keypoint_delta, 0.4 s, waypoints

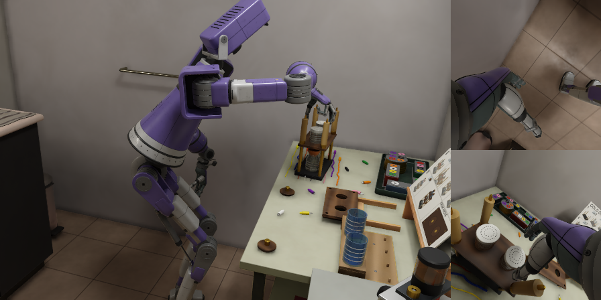R 419 500 1675, 0 100 0, 96 0 -27, 82, tips 15 -2 124, 24 95 126, 7 95 125, -10 40 66. L -120 1027 1970, -51 59 -62, -28 -80 -53, 96, tips 15 12 123, 21 -106 124, 4 -106 125, -13 -107 122. Base. Camera 1512, 2 37 93, 100 -5 0

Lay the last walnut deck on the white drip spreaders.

R506454459502500481500499521t500500500i500500500m500500500r500500500 L500500500 B500500500
